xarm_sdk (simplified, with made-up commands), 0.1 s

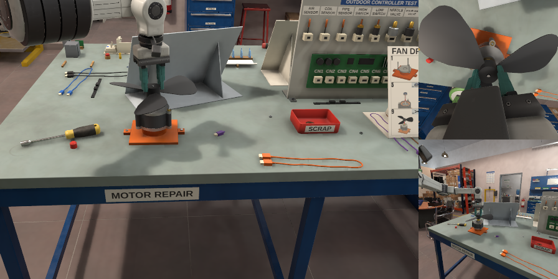R 812 -28 1044, 0 0 -100, 56 -83 0, 40. Base. Camera -211 -298 1479, 86 8 -51, 11 -99 4
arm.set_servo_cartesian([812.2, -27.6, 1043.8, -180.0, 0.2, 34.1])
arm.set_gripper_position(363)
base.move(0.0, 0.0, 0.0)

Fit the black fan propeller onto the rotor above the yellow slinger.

arm.set_servo_cartesian([811.9, -27.2, 1038.8, -180.0, 0.2, 34.1])
arm.set_gripper_position(273)
base.move(-0.1, 0.0, 0.0)
